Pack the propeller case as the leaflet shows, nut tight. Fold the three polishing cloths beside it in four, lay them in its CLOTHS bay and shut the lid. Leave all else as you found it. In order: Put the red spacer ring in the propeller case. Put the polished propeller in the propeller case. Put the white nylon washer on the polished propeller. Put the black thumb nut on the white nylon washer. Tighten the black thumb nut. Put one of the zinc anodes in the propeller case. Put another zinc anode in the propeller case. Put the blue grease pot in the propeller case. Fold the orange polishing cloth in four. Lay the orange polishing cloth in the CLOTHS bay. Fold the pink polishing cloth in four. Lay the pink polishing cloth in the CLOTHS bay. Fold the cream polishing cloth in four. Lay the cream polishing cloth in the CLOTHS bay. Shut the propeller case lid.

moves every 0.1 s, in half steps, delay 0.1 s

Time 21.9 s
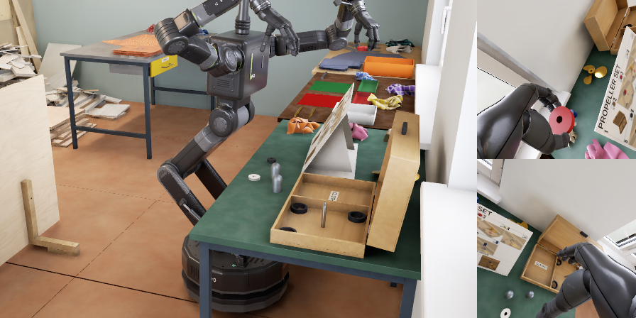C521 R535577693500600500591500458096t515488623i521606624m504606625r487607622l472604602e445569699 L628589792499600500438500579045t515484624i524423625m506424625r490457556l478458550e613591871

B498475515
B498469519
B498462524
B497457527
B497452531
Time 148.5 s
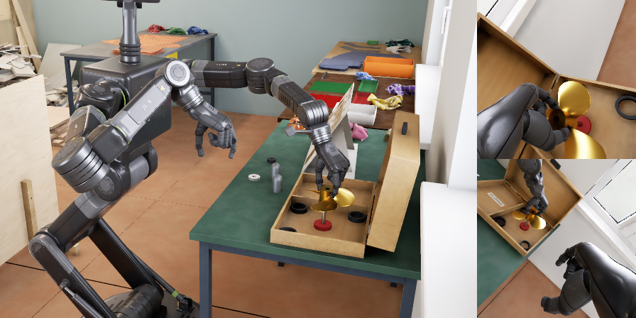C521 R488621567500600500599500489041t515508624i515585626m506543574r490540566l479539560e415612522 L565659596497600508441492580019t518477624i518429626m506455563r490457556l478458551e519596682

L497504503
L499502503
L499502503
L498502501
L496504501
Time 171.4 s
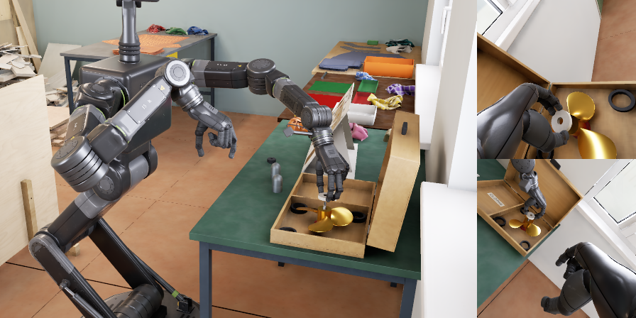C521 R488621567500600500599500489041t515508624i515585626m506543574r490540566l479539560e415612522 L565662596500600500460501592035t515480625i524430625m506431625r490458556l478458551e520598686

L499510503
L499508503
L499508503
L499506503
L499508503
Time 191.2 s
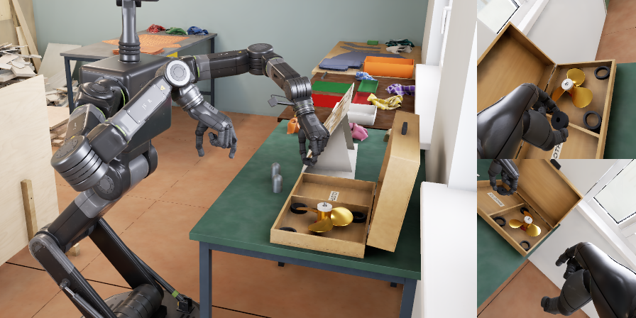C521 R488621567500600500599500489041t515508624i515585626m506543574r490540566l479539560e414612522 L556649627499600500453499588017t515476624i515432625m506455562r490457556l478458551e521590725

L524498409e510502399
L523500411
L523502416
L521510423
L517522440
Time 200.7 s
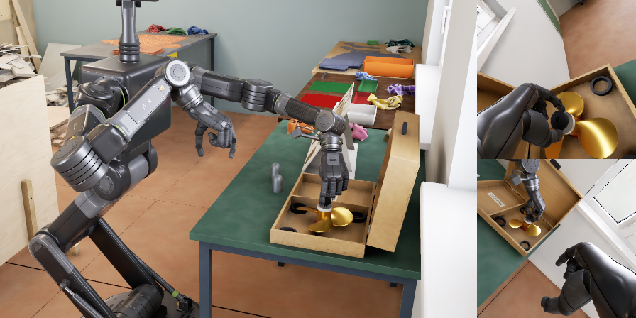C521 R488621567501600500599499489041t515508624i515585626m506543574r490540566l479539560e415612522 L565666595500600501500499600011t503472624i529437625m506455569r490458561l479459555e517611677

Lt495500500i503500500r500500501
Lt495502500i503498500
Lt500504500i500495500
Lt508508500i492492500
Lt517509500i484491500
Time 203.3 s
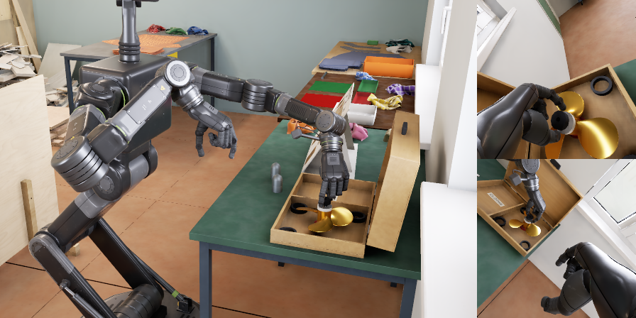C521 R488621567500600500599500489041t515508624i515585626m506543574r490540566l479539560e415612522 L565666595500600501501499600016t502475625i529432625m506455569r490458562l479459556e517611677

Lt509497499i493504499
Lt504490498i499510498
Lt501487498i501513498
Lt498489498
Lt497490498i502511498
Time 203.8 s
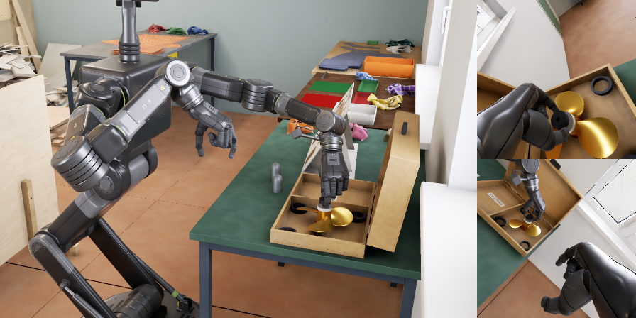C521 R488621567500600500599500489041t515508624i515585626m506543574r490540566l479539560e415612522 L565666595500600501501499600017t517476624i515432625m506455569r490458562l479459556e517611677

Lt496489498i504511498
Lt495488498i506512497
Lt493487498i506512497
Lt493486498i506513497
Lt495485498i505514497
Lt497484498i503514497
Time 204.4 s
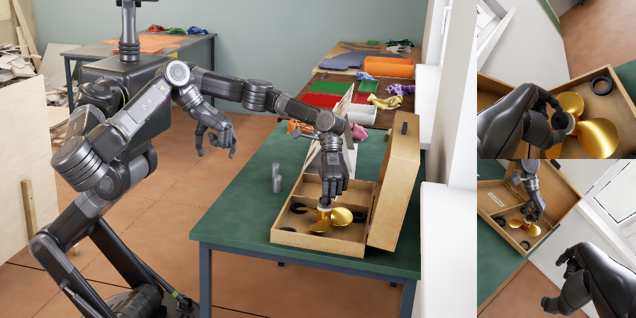C521 R488621567500600500599500489041t515508624i515585626m506543574r490540566l479539560e415612522 L565666595500600501500499600015t508475625i523434625m506455569r490458562l479459556e517611677

Lt499485498i500514497
Lt495497500i503503500
Lt495500500i504499500
Lt496502500i503497500
Lt501505500i498495500
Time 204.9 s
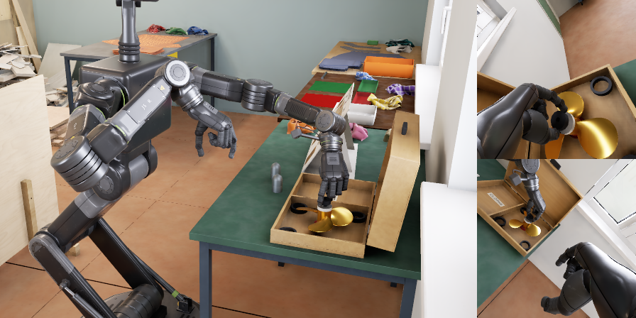C521 R488621567501600500599499489041t515508624i515585626m506543574r490540566l479539560e415612522 L565666595500600501500499600008t499470624i532439626m506455569r490458562l479459556e517611677

Lt510509500i490492500
L497498503t517509500i483492500
Lt518507500i483494500
Lt512500499i490501499
Lt506493499i497508499
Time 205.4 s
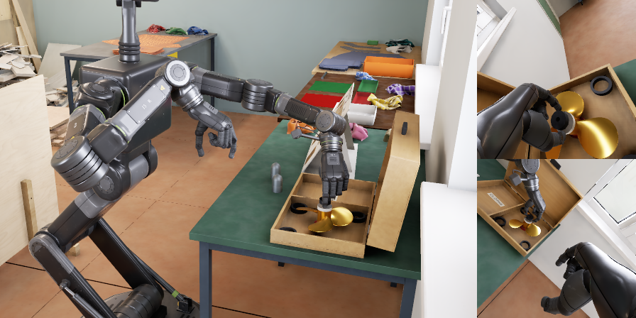C521 R488621567500600500599500489041t515508624i515585626m506543574r490540566l479539560e415612522 L565666595500600501501499600022t512479625i518428626m506455569r490458562l479459556e517611677

Lt502487498i501513498
Lt498488498i502512498
Lt497490498
Lt496490498i503511497
Lt495489498i504511497
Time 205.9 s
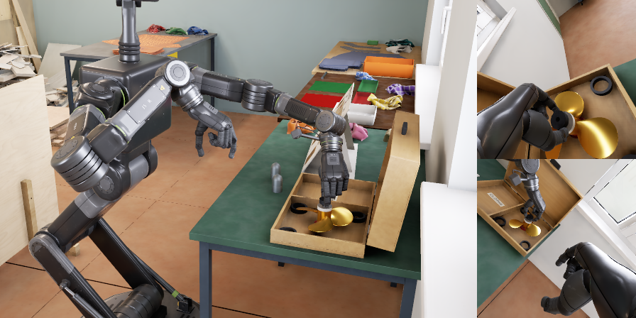C521 R488621567500600500599500489041t515508624i515585626m506543574r490540566l479539560e415612522 L565666595500600501501499600017t516476624i515432625m506455569r490458562l479459556e517611677

Lt494488498i506512497
L499498503t494487498i506513497
Lt494485498i505514497
Lt496485499i504514497
Lt498484499i502514497
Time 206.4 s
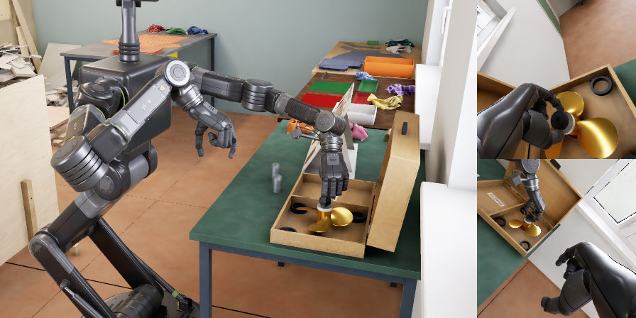C521 R488621567500600500599500489041t515508624i515585626m506543574r490540566l479539560e415612522 L565666595500600501500499600014t507474624i525434625m506455569r490458562l479459556e517611677

Lt495495500i504504500
Lt495499500i503501500
Lt495502500i503498500
Lt499504500i501496500
Lt507508500i494493500
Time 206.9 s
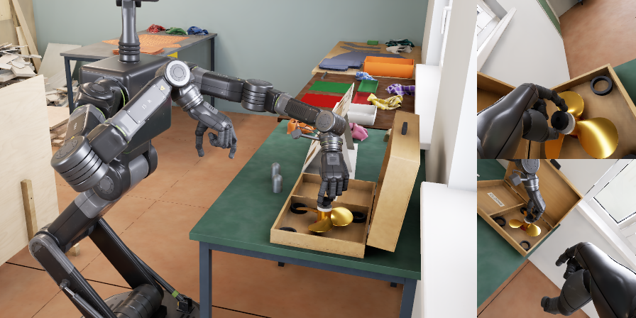C521 R488621567500600500599500489041t515508624i515585626m506543574r490540566l479539560e415612522 L565667595500600501501499600009t496471625i534437625m506455569r490458562l479459556e517611676

Lt515509500i485491500
Lt519508500i481493500
Lt515502499i487498499
Lt508495499i494505499
Lt503489498i500511498
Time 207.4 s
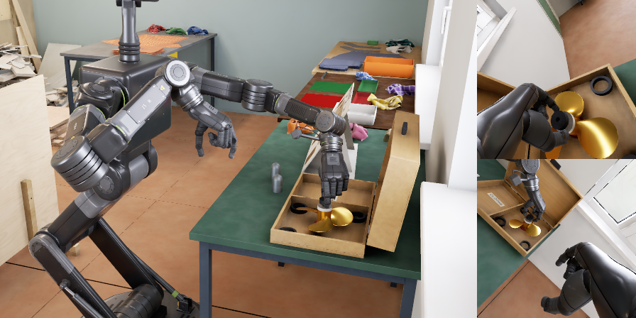C521 R488621567501600500599499489041t515508624i515585626m506543574r490540566l479539560e415612522 L565666595500600501501499600022t517479625i515429625m506455569r490458562l479459556e517611677

Lt500487498i501513498
Lt497489498
Lt496490498i502511498
Lt495489498i504511498
Lt494488498i506511497
Lt494487498i507512497
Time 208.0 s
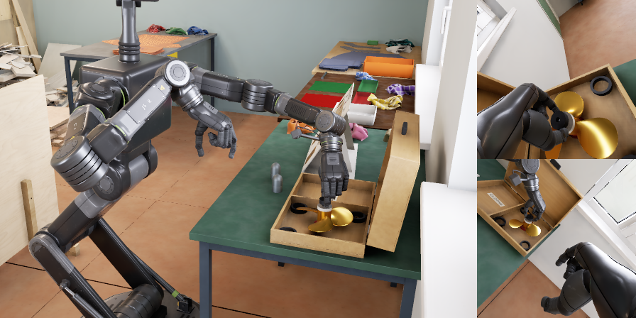C521 R488621567501600500599499489041t515508624i515585626m506543574r490540566l479539560e415612522 L565666595500600501501499600017t515476624i516432625m506455569r490458562l479459556e517611677

Lt494486498i506513497
Lt495484498i505514497
Lt496484498i502514497
Li500514497
Lt495497500i503502500
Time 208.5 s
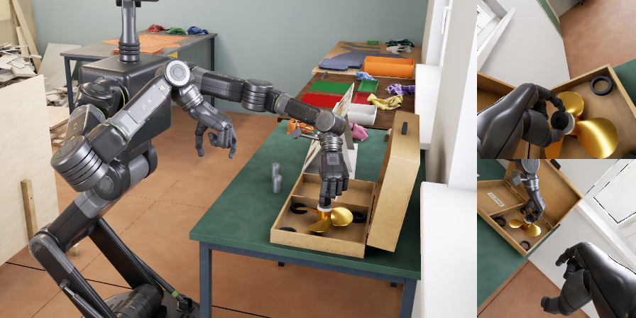C521 R488621567500600500599500489041t515508624i515585626m506543574r490540566l479539560e415612522 L565666595500600501500499600012t504473625i529436625m506455569r490458562l479459556e517611677

Lt495501500i504498500
Lt496503500
Lt503506500i497494500
Lt512509500i488492500
Lt519508500i482492500
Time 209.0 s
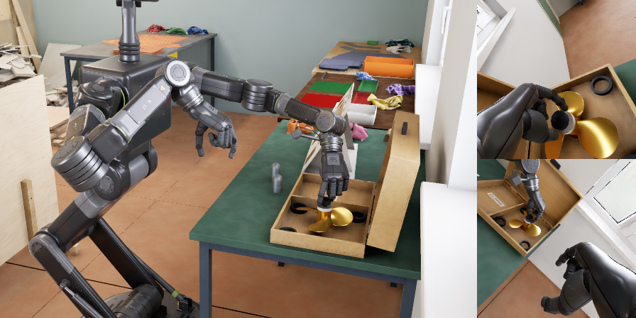C521 R488621567500600500599500489041t515508624i515585626m506543574r490540566l479539560e415612522 L565667595500600501501499600011t497472624i534436625m506455569r490458562l479459556e517611676

Lt517505500i484496500
Lt510499499i491502499
Lt504492499i498509499
Lt501487498i501513498
Lt498489498i502512498
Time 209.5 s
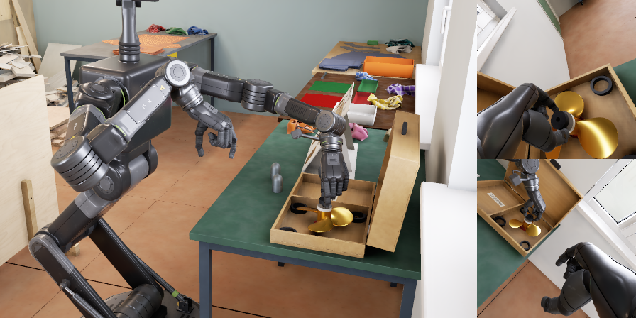C521 R488621567501600500599499489041t515508624i515585626m506543574r490540566l479539560e415612522 L565666595500600501501499600020t517478624i515430625m506455569r490458562l479459556e517611677

Lt497490498
Lt496490498i503511498
Lt495489498i505511497
Lt494487498i506512497
Lt493486498i506513497
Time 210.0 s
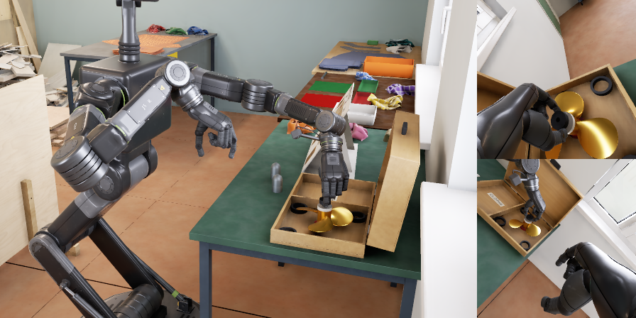C521 R488621567501600500599499489041t515508624i515585626m506543574r490540566l479539560e415612522 L565666595500600501501499600017t514476624i517433626m506455569r490458562l479459556e517611677

Lt494485498i505513497
Lt496484498i503514497
Li501514497
Lt496496500i504504500
Lt495500500i504500500
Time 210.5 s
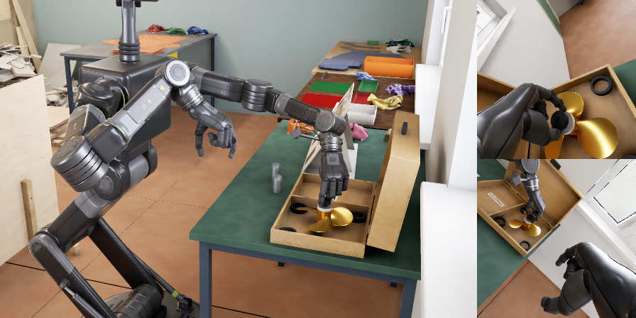C521 R488621567501600500599499489041t515508624i515585626m506543574r490540566l479539560e415612522 L565666595500600501500499600008t501470624i531438625m506455569r490458562l479459556e517611677

Lt495501500i503498500
Lt500504500i500496500
Lt508508500i492492500
Lt516509500i484491500
Lt519507500i482494500
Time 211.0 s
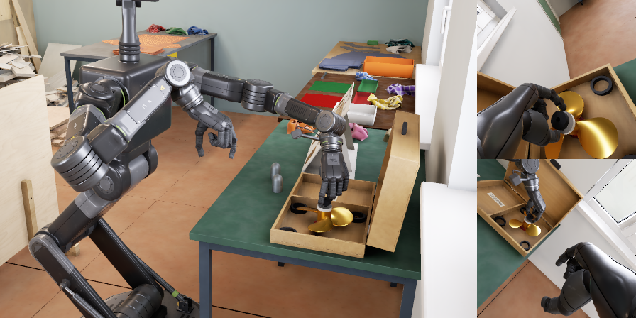C521 R488621567500600500599500489041t515508624i515585626m506543574r490540566l479539560e415612522 L565666595500600501501499600016t501475625i529432626m506455569r490458562l479459556e517611677

Lt513502499i488500499
Lt507494499i496507499
Lt502488498i500512498
Lt500488498i501512498
Lt497490498i501511498
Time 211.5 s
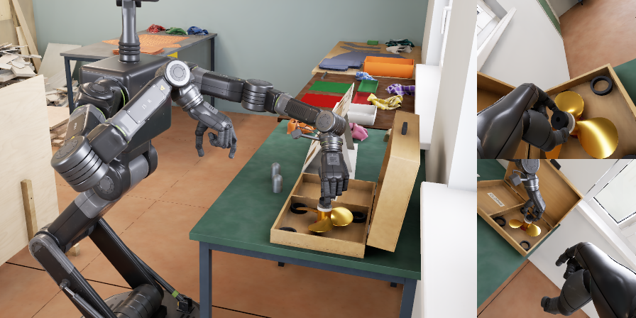C521 R488621567500600500599500489041t515508624i515585626m506543574r490540566l479539560e415612522 L565666595500600501501499600017t517476624i515432625m506455569r490458562l479459556e517611677

Lt496490498i503511497
L499498503t495489498i504511497
Lt494488498i506511497
Lt494487498i507512497
Lt494485498i506513497
Lt495485498i504514497
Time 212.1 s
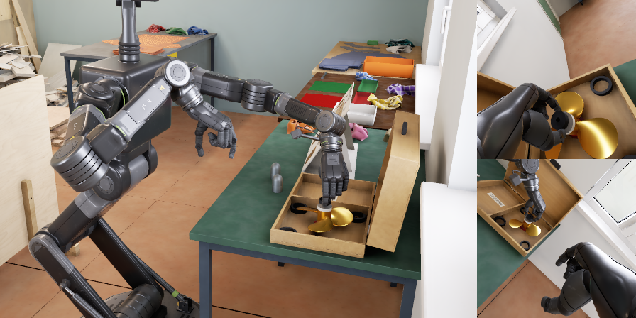C521 R488621567501600500599499489041t515508624i515585626m506543574r490540566l479539560e415612522 L565666595500600501501499600015t510475624i522434625m506455569r490458562l479459556e517611677

Lt497485499i501514497
Lt500486499i500513497
Lt495498500i504501500
Lt494501500i504498500
Lt497504500i502496500
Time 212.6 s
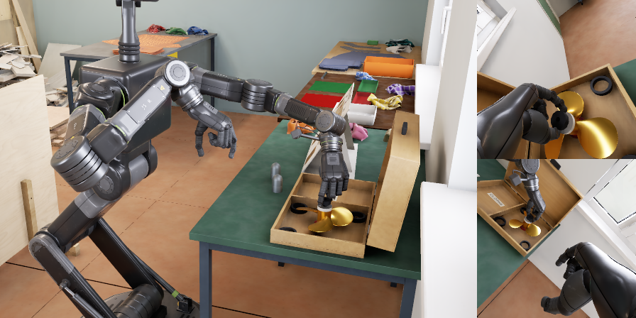C521 R488621567501600500599499489041t515508624i515585626m506543574r490540566l479539560e415612522 L565666596500600501500499600007t500469624i532439625m506455569r490458562l479459556e517611677

Lt504507500i495493500
Lt514509500i487491500
Lt519508500i482493500
Lt517504499i486497500
Lt509497499i492504500
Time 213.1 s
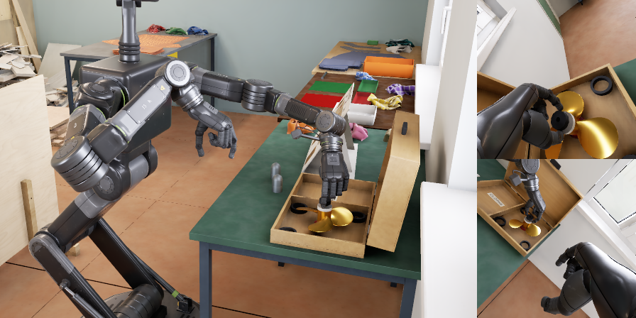C521 R488621567500600500599500489041t515508624i515585626m506543574r490540566l479539560e415612522 L565667595500600501501499600021t509478625i522429625m506455569r490458562l479459556e517611677

Lt503491498i498510498
Lt500488498i501513498
Lt498489498i502511498
Lt497490498
Lt495490498i504511497
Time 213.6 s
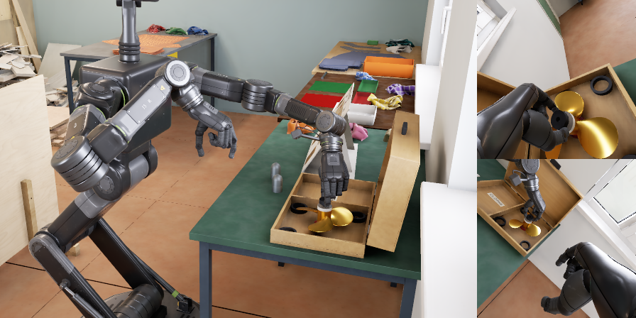C521 R488621567500600500599500489041t515508624i515585626m506543574r490540566l479539560e415612522 L565667595500600501501499600017t517476624i515432625m506455569r490458562l479459556e517611677

Lt494489498i505511497
Lt493487498i506512497
Lt494486498i506513497
Lt495485498i505513497
Lt497485499i504514497
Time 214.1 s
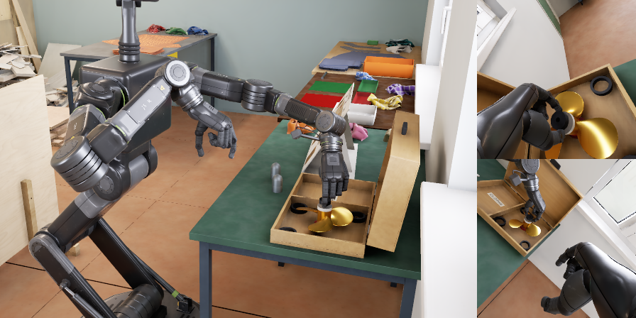C521 R488621567500600500599500489041t515508624i515585626m506543574r490540566l479539560e414612522 L565667595500600501501499600014t508474624i523434625m506455569r490458562l479459556e517611677

Lt499485499i501514497
Lt495497500i504503500
Lt494501500i503499500
Lt496503500i503497500
Lt501506500i498494500
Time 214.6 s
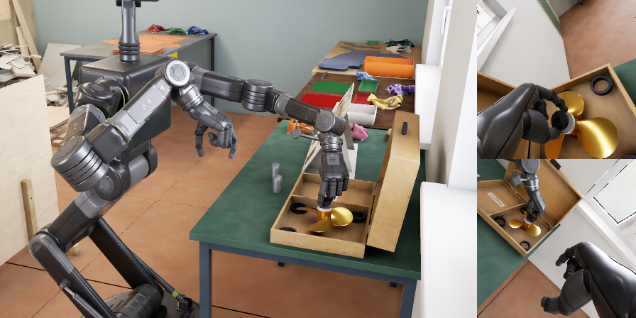C521 R488621567500600500599500489041t515508624i515585626m506543574r490540566l479539560e415612522 L565666595500600501500499600007t498470624i533439625m506455569r490458562l479459556e517611677

Lt510508500i490491500
Lt518509500i483492500
Lt518506500i483495500
Lt512500499i490501499
Lt505493499i496508499
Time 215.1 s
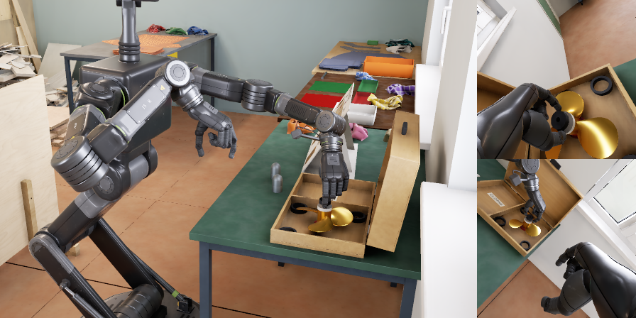C521 R488621567500600500599500489041t515508624i515585626m506543574r490540566l479539560e415612522 L565667595500600501501499600022t512479625i519428626m506455569r490458562l479459556e517611676

Lt502488498i501513498
Lt498488498i502512498
hold
Lt496490498i502511498
Lt496489498i504511498
